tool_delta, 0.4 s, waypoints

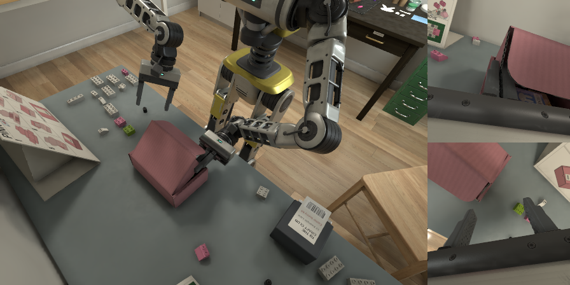R -164 509 546, -29 90 -32, -93 -34 -11, 76. L -23 596 373, -64 3 -76, -76 -7 64, 2. Base. Camera 699, 4 79 62, 100 -5 0

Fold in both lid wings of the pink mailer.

R523490497514493471507 L499500500500499500498 B500500500
